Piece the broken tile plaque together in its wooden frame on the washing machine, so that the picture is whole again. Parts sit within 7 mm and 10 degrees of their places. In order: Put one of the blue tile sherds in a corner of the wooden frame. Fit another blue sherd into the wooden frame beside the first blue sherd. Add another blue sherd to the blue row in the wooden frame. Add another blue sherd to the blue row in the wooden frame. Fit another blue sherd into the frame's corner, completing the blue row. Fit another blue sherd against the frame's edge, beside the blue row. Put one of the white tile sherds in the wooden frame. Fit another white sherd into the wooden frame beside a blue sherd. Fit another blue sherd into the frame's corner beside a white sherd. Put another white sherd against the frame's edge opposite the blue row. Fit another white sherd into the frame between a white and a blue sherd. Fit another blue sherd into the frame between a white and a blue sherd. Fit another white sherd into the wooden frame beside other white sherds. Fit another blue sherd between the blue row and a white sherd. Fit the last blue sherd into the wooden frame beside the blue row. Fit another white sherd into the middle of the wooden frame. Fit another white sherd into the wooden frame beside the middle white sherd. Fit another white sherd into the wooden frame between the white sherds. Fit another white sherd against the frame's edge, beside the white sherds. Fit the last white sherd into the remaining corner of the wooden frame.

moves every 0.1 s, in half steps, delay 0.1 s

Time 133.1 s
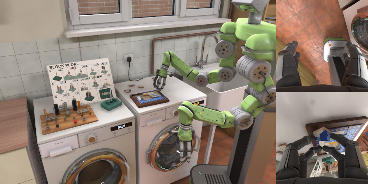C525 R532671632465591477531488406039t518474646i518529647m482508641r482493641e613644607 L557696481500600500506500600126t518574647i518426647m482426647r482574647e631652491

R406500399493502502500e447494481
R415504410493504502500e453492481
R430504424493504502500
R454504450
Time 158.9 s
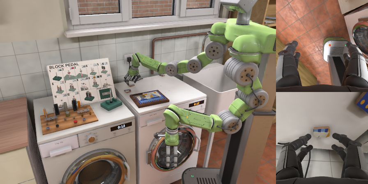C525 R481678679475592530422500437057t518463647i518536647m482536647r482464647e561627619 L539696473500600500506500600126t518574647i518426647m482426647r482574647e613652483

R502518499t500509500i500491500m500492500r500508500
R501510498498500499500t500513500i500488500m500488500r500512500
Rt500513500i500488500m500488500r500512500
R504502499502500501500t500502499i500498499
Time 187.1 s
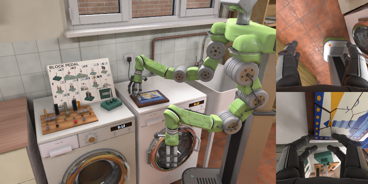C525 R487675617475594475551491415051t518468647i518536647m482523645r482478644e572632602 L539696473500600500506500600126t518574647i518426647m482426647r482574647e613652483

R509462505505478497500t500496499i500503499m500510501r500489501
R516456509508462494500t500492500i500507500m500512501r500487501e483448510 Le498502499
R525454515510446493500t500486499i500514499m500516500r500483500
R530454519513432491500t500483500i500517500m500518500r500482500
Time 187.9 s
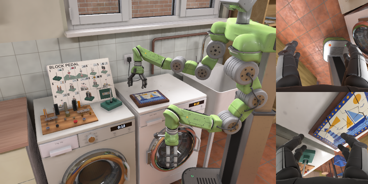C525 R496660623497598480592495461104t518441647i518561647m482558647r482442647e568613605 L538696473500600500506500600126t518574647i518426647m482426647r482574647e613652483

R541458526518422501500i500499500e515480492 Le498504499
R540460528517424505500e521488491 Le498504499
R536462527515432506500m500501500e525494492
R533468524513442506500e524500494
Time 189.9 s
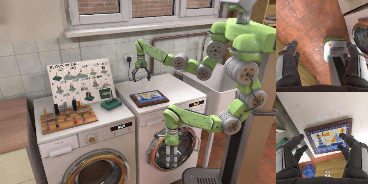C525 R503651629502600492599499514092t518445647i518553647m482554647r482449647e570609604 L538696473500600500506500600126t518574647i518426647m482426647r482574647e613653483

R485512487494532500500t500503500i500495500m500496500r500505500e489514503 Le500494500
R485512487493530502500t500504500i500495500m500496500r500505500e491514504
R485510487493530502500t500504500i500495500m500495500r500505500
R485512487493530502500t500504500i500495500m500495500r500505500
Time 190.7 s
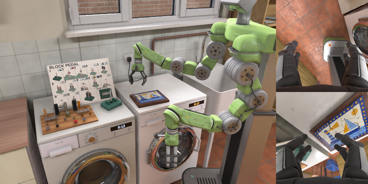C525 R495657624495599483595499470072t518454646i518542647m482544647r482460647e567616605 L539696473500600500506500600126t518574647i518426647m482426647r482574647e613653483

R487510488493530504500t500505500i500495500m500495500r500505500
R487512488495530505500t500505500i500495500m500495500r500505500
R486512490495530505500t500505500i500495500m500495500r500505500
R486512490495530505500t500505500i500495500m500495500r500505500
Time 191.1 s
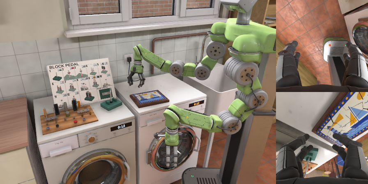C525 R492659622489598481586500450061t518460646i518537647m482538647r482465647e566622605 L539696473500600500506500600126t518574647i518426647m482426647r482574647e613653483

R486512490495530505500t500505500i500495500m500495500r500505500
R486512490495530505500t500505500i500495500m500495500r500505500
R488512490495532505500t500505500i500495500m500495500r500505500
R488512490494532507500t500505500i500495500m500495500r500505500
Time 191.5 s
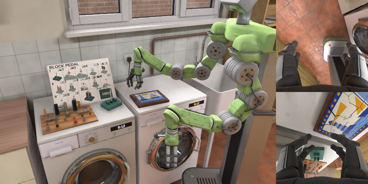C525 R488662620482596480574500432049t518465647i518531647m482532647r482471647e567628604 L538696473500600500506500600126t518574647i518426647m482426647r482574647e613653483

R489512489496530507500t500505500i500495500m500495500r500505500
R489514489496530507500t500505500i500495500m500494500r500505500
R489514489496530507500t500505500i500495500m500495500r500505500
R488516490496530507500t500505500i500495500m500495500r500505500
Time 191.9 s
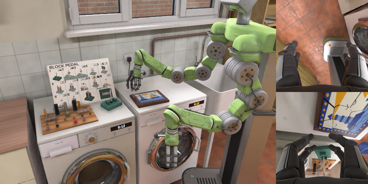C525 R485666618472594482555500416036t518472647i518525647m482525647r482477647e569635602 L539696473500600500506500600126t518574647i518426647m482426647r482574647e613653483

R488520490496530505500t500505500i500495500m500494500r500505500
R488524490496530505500t500505500i500495500m500494500r500505500
R490522491498528508500t500505500i500495500m500494500r500505500
R492520492498524506500t500505500i500495500m500494500r500505500
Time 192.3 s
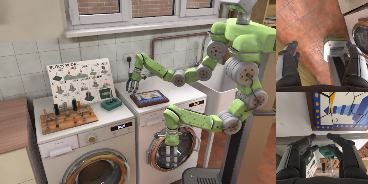C525 R482670616466593486538500408025t518478646i518520647m482520647r482482647e571639600 L539696473500600500506500600126t518574647i518426647m482426647r482574647e613653483

R496514493499516504500t500505500i500495500m500494500r500505500
R499506498499508502500t500505500i500495500m500494500r500505500
Rt500505500i500495500m500494500r500505500
Rt500505500i500495500m500494500r500505500
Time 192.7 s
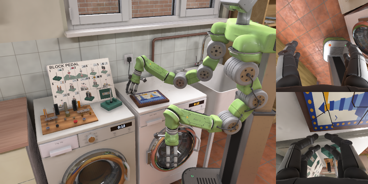C525 R481672615463592489529500404012t518485646i518513647m482512647r482489647e572642598 L539696473500600500506500600126t518574647i518426647m482426647r482574647e613653483

Rt500505500i500494500m500494500r500505500
Rt500505500i500494500m500494500r500506500
Rt500505500i500494500
Rt500505500
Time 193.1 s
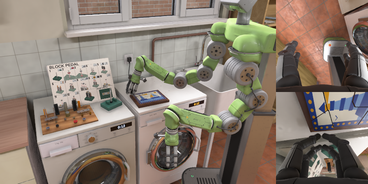C525 R481672615463592489529500404001t518490646i518507647m482507647r482493647e572642599 L539696473500600500506500600126t518574647i518426647m482426647r482574647e613653483

Rt500505500m500497499
Rt500503498i500493497m500492496r500508496
Rt500504498
Ri500492497m500492497
Rr500507497
hold
Ri500494497m500493497r500506497
Rt500504498
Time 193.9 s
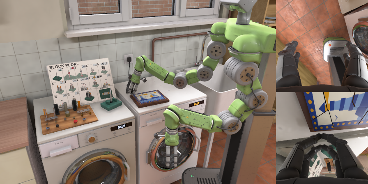C525 R481672615463592489529500404000t518493646i518505647m482506647r482494647e572642599 L539696473500600500506500600126t518574647i518426647m482426647r482574647e613653483

Rt500503498
Rm500494497
Rr500506497e494512500 Le496510499
R501504498
R501512498i500495497
R501514498i500495498
R502516499499502502500r500505498
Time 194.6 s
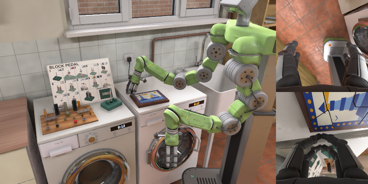C525 R481673615463592489529500404000t518492646i518505647m482506647r482494647e572644599 L538696473500600500506500600126t518574647i518426647m482426647r482574647e612654483

R502510499t500503499m500495498
R502504499i500495498
R504500501
R506500502
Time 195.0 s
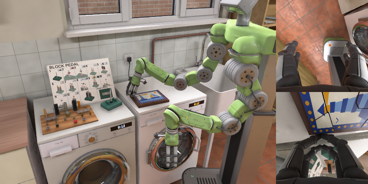C525 R481676615462592489528500404000t518492646i518505647m482506647r482494647e573645598 L539696473500600500506500600126t518574647i518426647m482426647r482574647e612654483

R508498502i500496498
R508498500
R506498500m500496497r500504497
R506498500t500502499
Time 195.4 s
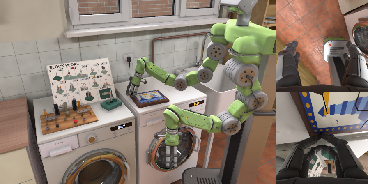C525 R482676615462592489528500404000t518492646i518505647m482506647r482494647e574646598 L538696473500600500506500600126t518574647i518426647m482426647r482574647e612654483

hold
Rm500496498r500504498
R502496501t500497499i500503499m500503500r500497500
R502490501t500485500i500516500m500517501r500484501
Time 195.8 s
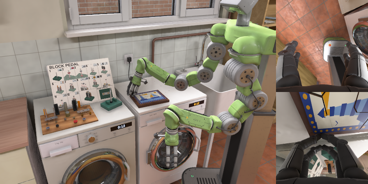C525 R482676615462592489528500404000t518492646i518505647m482506646r482493646e574646598 L539696473500600500506500600126t518574647i518426647m482426647r482574647e612654483

R502480499t500477501i500526501m500526501r500474501
R504472499t500480501i500524501m500524501r500476501
R508472500t500489500m500514500r500486500
R515476500
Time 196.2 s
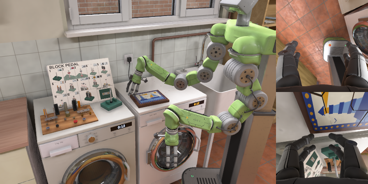C525 R483672616462592489528500404042t518470647i518528647m482530647r482470647e574645598 L538696473500600500506500600126t518574647i518426647m482426647r482574647e612654483

R516486500i500502500m500501500
R518492501
R514498502m500499500r500501500
R510500501t500501500i500499500
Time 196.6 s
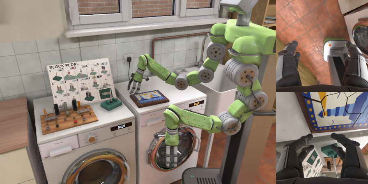C525 R486670616462592489528500404048t518468647i518532647m482533647r482467647e575645599 L539696473500600500506500600126t518574647i518426647m482426647r482574647e612654483

hold
R504498499m500499500r500501500
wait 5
R504496501501494498500t500495500i500505500m500505500r500495500
R505492504503486497500t500489500i500511500m500511500r500489500
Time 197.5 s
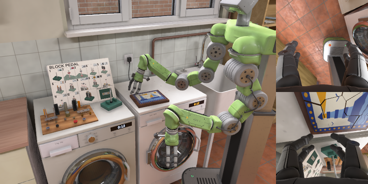C525 R487670616462592489528500404046t518469647i518531647m482532647r482468647e576645599 L539696473500600500506500600126t518574647i518426647m482426647r482574647e612654483

R512482510504468493500t500484500i500516500m500516500r500484500
R519474516505450489500t500482500i500518500m500518500r500482500
R526464520508432486500t500482500i500519500m500518500r500482500
R531460523511420484500t500484499i500517499m500517499r500483499
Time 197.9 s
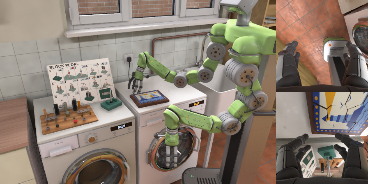C525 R489667618469594484548501412077t518453647i518546647m482546647r482454647e573640601 L539696473500600500506500600126t518574647i518426647m482426647r482574647e612654483

R535458524514416485500t500490499
R535458524516414488500t500495500
R537460523517414490500r500498500
R541460524519414493500
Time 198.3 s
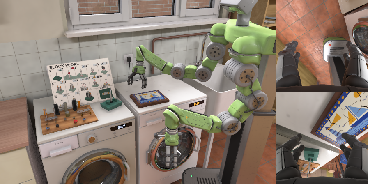C525 R496658623491598482591500459109t518437646i518562647m482562646r482438646e568620605 L538696473500600500506500600126t518574647i518426647m482426647r482574647e612654483

R542462526520414495500
R542462528521416498500
R538466527518424501500
R533470524516436502500
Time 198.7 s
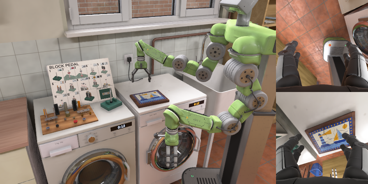C525 R504651629501600492600500510109t518437647i518563646m482563646r482437646e571610604 L539696473500600500506500600126t518574647i518426647m482426647r482574647e612654483

R522480517510456503500e516492494
R512488508506476502500e507500498
R505496504502490501500e500502500
hold
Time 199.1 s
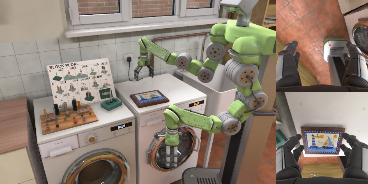C525 R508647633500600500591500542109t518437647i518563646m482563646r482437646e575608602 L539696473500600500506500600126t518574647i518426647m482426647r482574647e612654483

hold
hold
hold
hold
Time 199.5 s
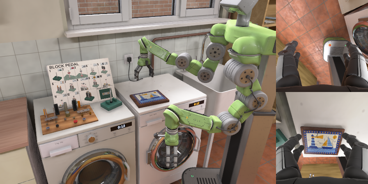C525 R508647633500600500590500544109t518437647i518563646m482563646r482437646e575608602 L538696473500600500506500600126t518574647i518426647m482426647r482574647e612654483

hold
R502498499
hold
hold
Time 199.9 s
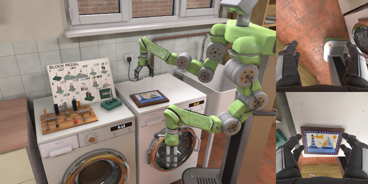C525 R508647633500600500590500543109t518437647i518563646m482563646r482437646e575608602 L539696473500600500506500600126t518574647i518426647m482426647r482574647e612654483

hold
hold
hold
hold
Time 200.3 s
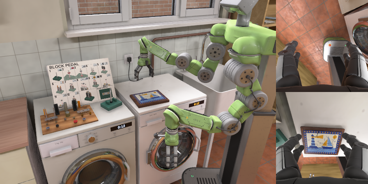C525 R508647633500600500590500543109t518437647i518563646m482563646r482437646e575608602 L539696473500600500506500600126t518574647i518426647m482426647r482574647e612654483

done
